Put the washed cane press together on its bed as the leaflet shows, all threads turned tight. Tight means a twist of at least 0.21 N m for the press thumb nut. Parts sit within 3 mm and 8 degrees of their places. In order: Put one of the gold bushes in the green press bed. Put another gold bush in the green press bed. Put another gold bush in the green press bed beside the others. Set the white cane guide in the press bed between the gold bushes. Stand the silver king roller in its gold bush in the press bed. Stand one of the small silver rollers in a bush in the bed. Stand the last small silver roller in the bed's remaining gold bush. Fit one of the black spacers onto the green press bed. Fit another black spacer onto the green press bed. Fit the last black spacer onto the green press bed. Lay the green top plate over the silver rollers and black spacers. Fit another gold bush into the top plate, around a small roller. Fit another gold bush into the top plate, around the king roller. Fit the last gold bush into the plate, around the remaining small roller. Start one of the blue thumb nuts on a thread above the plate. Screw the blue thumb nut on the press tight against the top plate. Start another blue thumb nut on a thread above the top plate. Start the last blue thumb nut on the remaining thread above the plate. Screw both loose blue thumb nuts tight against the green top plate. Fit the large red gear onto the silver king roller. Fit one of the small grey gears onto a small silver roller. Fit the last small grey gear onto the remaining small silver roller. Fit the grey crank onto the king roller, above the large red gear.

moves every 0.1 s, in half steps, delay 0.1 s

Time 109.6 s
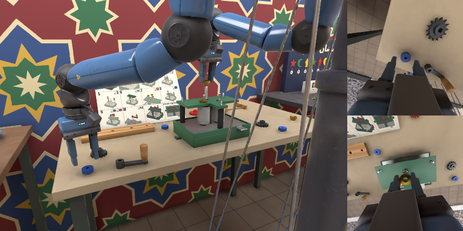C517 R534532470493599515591500541031e599494412 L438576387500600500578500562047e510495359

hold
hold
L500500502
hold
hold
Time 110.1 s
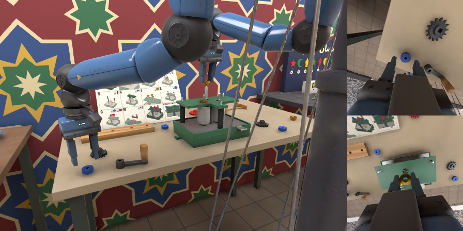C517 R534532470493599515591500541031e599494412 L438576387500600500578500562047e510495359

hold
R500502500
R498506500
R498512498
R500518500 L500500500
R500528500
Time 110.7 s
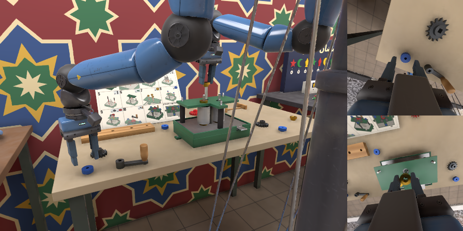C517 R534535469493599515591500541031e599494412 L438576387500600500578500562047e510495359

R500538500
R500544500
R500544500
R500538500
R500528500
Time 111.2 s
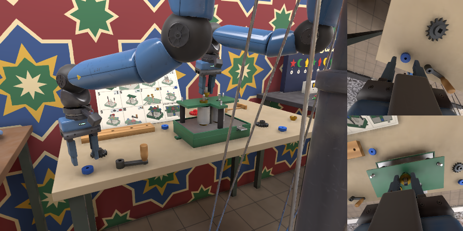C517 R534546470493599515591500541031e600494411 L438576387500600500578500562047e510495359

R500522500
R500518500
R500510500
hold
hold
